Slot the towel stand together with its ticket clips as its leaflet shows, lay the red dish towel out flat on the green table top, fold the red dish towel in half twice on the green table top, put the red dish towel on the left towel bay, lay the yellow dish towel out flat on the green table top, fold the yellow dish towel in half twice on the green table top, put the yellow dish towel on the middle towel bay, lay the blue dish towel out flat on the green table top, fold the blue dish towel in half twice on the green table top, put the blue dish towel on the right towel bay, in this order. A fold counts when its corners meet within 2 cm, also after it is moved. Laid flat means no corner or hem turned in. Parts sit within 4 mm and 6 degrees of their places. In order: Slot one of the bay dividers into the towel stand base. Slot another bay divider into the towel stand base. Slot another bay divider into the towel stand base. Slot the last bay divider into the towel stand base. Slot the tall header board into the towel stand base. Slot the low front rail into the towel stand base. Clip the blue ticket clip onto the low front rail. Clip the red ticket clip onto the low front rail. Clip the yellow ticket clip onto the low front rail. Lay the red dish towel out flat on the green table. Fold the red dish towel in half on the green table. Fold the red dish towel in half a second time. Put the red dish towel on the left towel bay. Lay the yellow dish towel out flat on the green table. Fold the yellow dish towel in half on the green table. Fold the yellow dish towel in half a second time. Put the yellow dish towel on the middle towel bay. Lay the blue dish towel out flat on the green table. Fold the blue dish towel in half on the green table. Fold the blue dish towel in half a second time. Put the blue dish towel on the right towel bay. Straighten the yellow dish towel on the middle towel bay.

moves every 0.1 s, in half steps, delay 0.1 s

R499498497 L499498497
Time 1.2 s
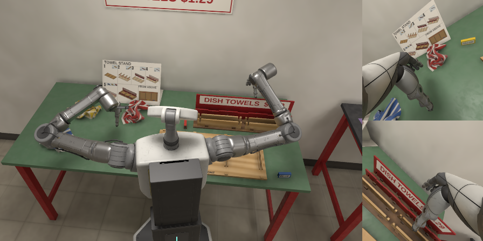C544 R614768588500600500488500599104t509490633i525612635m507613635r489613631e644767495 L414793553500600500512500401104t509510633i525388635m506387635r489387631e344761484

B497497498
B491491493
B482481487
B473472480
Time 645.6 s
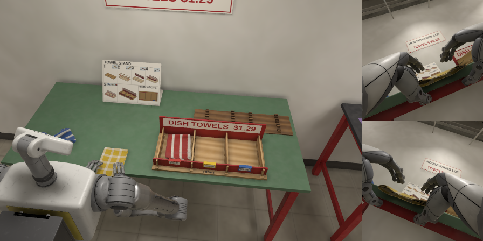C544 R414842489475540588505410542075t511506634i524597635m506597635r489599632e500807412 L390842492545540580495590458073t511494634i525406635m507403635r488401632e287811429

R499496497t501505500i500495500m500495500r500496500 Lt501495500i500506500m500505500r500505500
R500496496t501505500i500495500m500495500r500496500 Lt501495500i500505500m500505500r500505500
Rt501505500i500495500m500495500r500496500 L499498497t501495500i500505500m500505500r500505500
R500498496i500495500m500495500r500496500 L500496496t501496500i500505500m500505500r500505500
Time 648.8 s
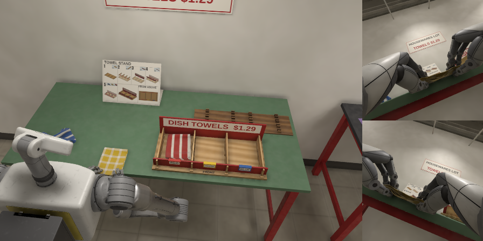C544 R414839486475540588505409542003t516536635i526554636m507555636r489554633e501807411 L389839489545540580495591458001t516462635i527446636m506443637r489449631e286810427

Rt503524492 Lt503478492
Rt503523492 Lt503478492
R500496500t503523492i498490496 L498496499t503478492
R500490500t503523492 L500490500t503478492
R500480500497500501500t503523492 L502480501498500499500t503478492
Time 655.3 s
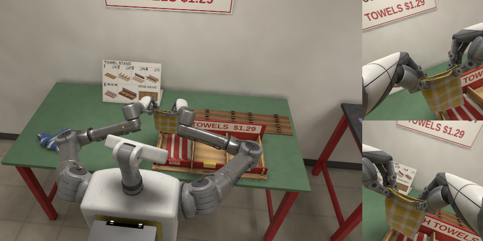C544 R496769541468586539511462592002t516536635i525552635m507555635r489552632e587754450 L472769543540587530488537408001t516463635i527447635m506445636r489448631e373763474

Rt503524492 Lt503477492 B499432500
Rt503524492 Lt503477492 B499435500
Rt503524492 Lt503477492 B500438500
Rt503524492 Lt503477492 B500442500
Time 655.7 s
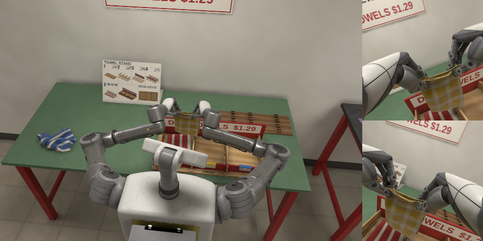C544 R526769537468586539512462592002t516536635i525552635m507555635r489552632e616754446 L502769540540587530488537408001t516463635i527447635m506445636r489448631e402763471

Rt503524492 Lt503477492 B500447499
Rt503524492 Lt503477492 B499453500
Rt503524492 Lt503477492 B499459500
Rt503524492 Lt503477492 B500466500
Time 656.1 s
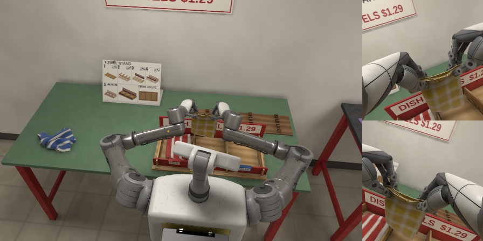C544 R553769534468586539512462592002t516536635i525552635m507555635r489552632e639754444 L529769537540587530488537408001t516463635i527447635m506445636r489448631e425763468

Rt503524492 Lt503477492 B500473500
Rt503524492 Lt503477492 B500481500
R496498500t503524492 Lt503477492 B500488500
Rt503524492 Lt503477492
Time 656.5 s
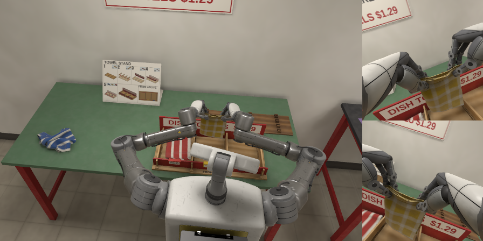C544 R565769532468586539512462592002t516536635i525552635m507555635r489552632e651754442 L540769535540587530488537408001t516463635i527447635m506445636r489448631e437763466

Rt503524492 Lt503477492
Rt503524492 Lt503477492
Rt503524492 Lt503477492
Rt503524492 Lt503477492
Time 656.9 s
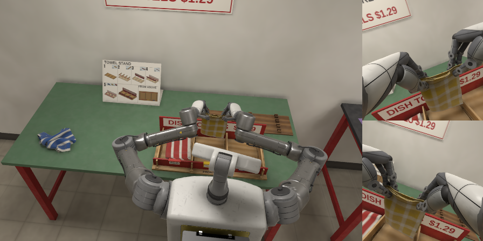C544 R565769532469586539511462592002t516536635i525552635m507555635r489552632e653754442 L541769535540587530488537408001t516463635i527447635m506445636r489448631e438763466

Rt503524492 Lt503477492
Rt503524492 Lt503477492
Rt503524492 Lt503477492
Rt503524492 Lt503477492
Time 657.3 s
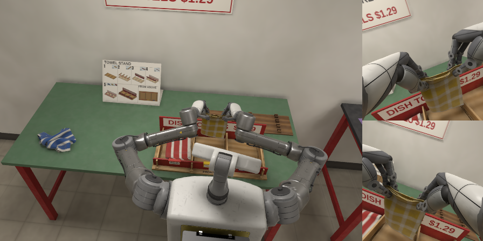C544 R566769532468586539512462592002t516536635i525552635m507555635r489552632e653754442 L541769535540587530488537408001t516463635i527447635m506445636r489448631e438763466

Rt503524492 Lt503477492
Rt503524492 Lt503477492
R500500500t503524492 L500500500t503477492
R498502503t503524492 L498502503t503477492
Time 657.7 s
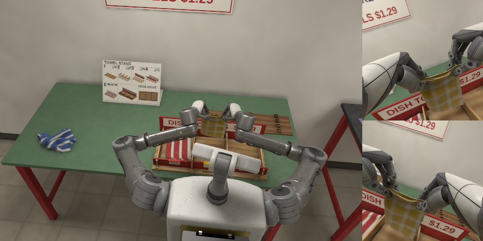C544 R566769532469586539511462592002t516536635i525552635m507555635r489552632e653754442 L541769535540587530488537408001t516463635i527447635m506445636r489448631e438763466

R496506507t503524492 L498506508t503477492
R496508511t503524492 L496508511t503477492
R496512519t503524492 L495512518t503477492
R495516520t503524492 L495516520t503477492
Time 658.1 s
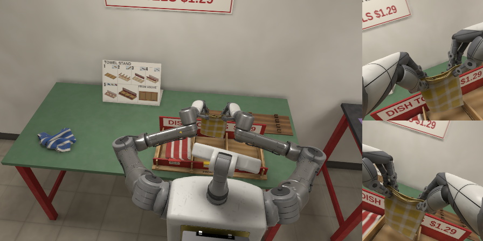C544 R565770534469586539512462592002t516536635i525552635m507555635r489552632e651755443 L541770537540587530488537408001t516463635i527447635m506445636r489448631e439764466

R495520520t503524492 L497518521t503477492
R498520520t503524492 L497522521t503477492
R499522518t503524492 L498524520t503477492
R499524518t503524492 L499524518t503477492
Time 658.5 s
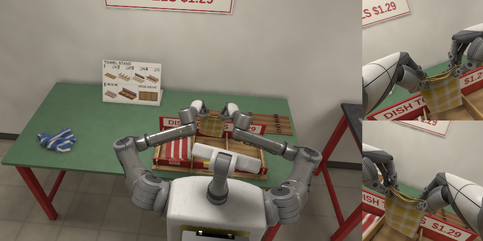C544 R564775539469586539511463592002t516536635i525552635m507555635r489552632e648758444 L540775542540587530488537408001t516463635i527447635m506445636r489448631e439765466

R499526518t503524492 L500524516t503477492
R500524516t503524492 L500524516t503477492
R501522514t503524492e488508505 L501524514t503477492
R502522513t503524492 L500524512t503477492
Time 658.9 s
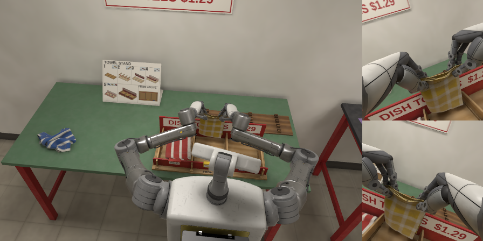C544 R564781543469586539511462592002t516536635i525552635m507555635r489552632e646761445 L540780546540587530488537408001t516463635i527447635m506445636r489448631e441768465

R500520507t503524492 L499522509t503477492
R500522504t503524492 L499520506t503477492
R500518504t503524492 L501518503t503477492e506506501
R501518503t503524492 L501516503t503477492
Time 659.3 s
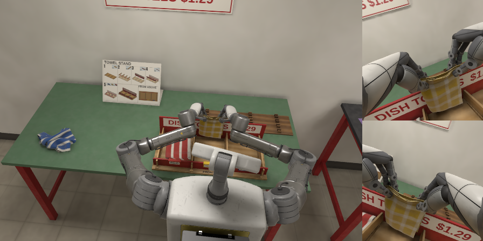C544 R564786546469586539511462592002t516536635i525552635m507555635r489552632e644763445 L540786549540587530488537408001t516463635i527447635m506445636r489448631e442771464

R500516500t503524492 L501514503t503477492
R500514500t503524492 L500514500t503477492
R500512500t503524492 L500512500t503477492
R500508500t503524492 L500508500t503477492
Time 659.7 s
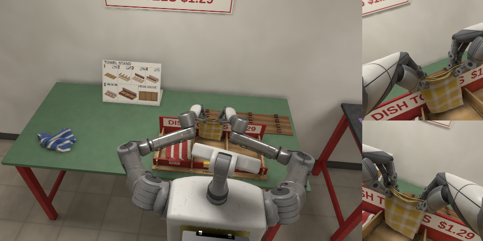C544 R564790547468586539511462592002t516536635i525552635m507555635r489552632e643766444 L540790550540587530488537408001t516463635i527447635m506445636r489448631e443772464

R500506500t503524492 L500506500t503477492
Rt503524492 L499504497t503477492
Rt503524492 Lt503477492
Rt503524492 Lt503477492
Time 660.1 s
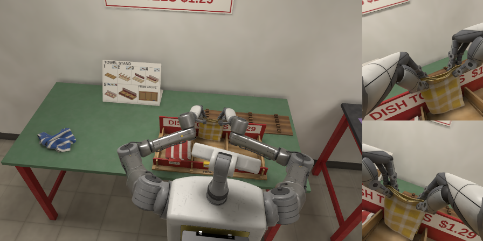C544 R564791547469586539511462592002t516536635i525552635m507555635r489552632e643767444 L540791550540587530488537408001t516463635i527447635m506445636r489448631e443773463

Rt503524492 Lt503477492
Rt503524492 Lt503477492
Rt503524492 Lt503477492
Rt503524492 Lt503477492
Rt503524492 Lt503477492
R500500496t503524492 Lt503477492
Rt503524492 L500500496t503477492
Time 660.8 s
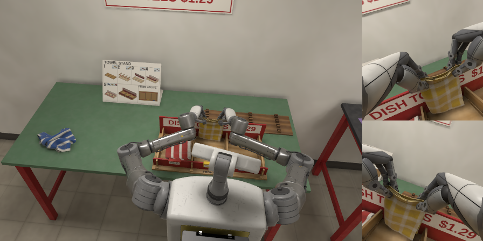C544 R564791547469586539511462592002t516536635i525552635m507555635r489552632e643767444 L540792550540587530488537408001t516463635i527447635m506445636r489448631e443773463

R501504491t503524492 L501504491t503477492
R498506487t503524492 L498506487t503477492
R498508483498500499500t503524492 L497506485t503477492
R498508480t503524492e502500497 L498506480t503477492
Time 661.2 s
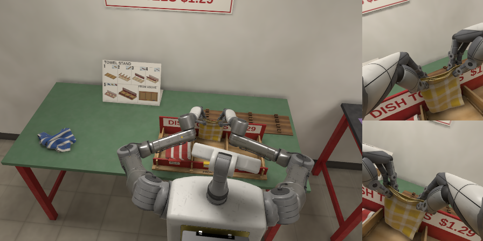C544 R564793546469586539512462592002t516536635i525552635m507555635r489552632e643768443 L540793549540587530488537408001t516463635i527447635m506445636r489448631e443774463

R498508476t503524492e504504493 L497508477t503477492
R497508473t503524492e505508491 L496508475t503477492
R497508473t503524492 L495508472t503477492
R496506475t503524492 L497508473t503477492
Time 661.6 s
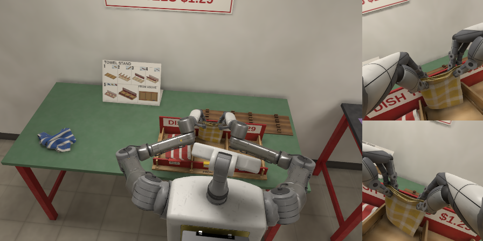C544 R564795541469587539511463592002t516536635i525552635m507555635r489552632e645769441 L539795545540587530488537408001t516463635i527447635m506445636r489448631e441777460

R496506475t503524492 L496508475t503477492
R496508475t503524492 L496508475t503477492
R497510477t503524492 L497510477t503477492
R499512478t503524492 L499512478t503477492
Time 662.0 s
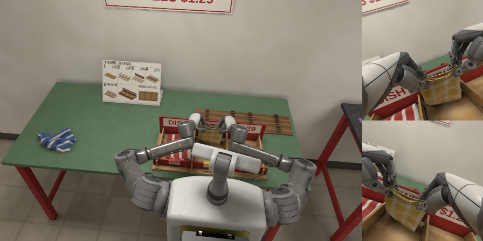C544 R563797536469587539511463592002t516536635i525552635m507555635r489552632e646772439 L539797539540587530488538408001t516463635i527447635m506445636r489448631e439780458

R498512480t503524492 L499510481t503477492
R498510483t503524492 L498510483t503477492e496504495
R498506487t503524492 L498508487t503477492
R499504490t503524492 L499504490t503477492
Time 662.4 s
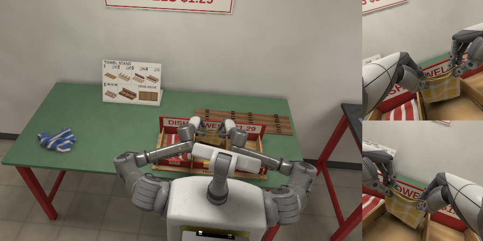C544 R563799532469587539511463592002t516536635i525552635m507555635r489552632e647774436 L538799536540587530488537408001t516463635i527447635m506445636r489448631e438782455

Rt503524492 Lt503477492
Rt503524492 Lt503477492
Rt503524492 Lt503477492
Rt503524492 Lt503477492
Rt503524492 Lt503477492
Rt503524492 Lt503477492
Rt503524492 Lt503477492
R500500496t503524492 L500500496t503477492
R500502493t503524492 L500504493t503477492
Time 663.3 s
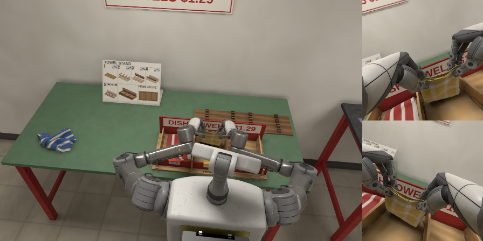C544 R563800531469587539511463592002t516536635i525552635m507555635r489552632e647775436 L538800535540587530488537408001t516463635i527447635m506445636r489448631e438782455

R499508490t503524492 L499508490t503477492
R499512486t503524492 L499512486t503477492
R498516480t503524492e501510491 L499516481t503477492
R499520478502500501500t503524492e501512489 L499520478t503477492
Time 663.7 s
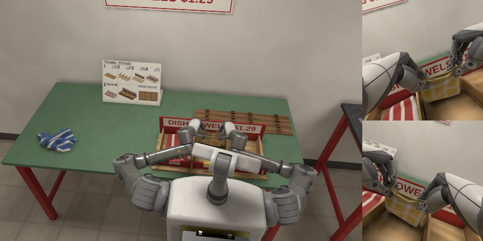C544 R563802530469587539511463592002t516536635i525552635m507555635r489552632e647777434 L538802533540587530488537408001t516463635i527447635m506445636r489448631e437784454

R499522478t503524492 L497522477t503477492
R499522478t503524492 L497522477t503477492
R497522477t503524492 L497522477t503477492
R497522477t503524492 L500522477t503477492
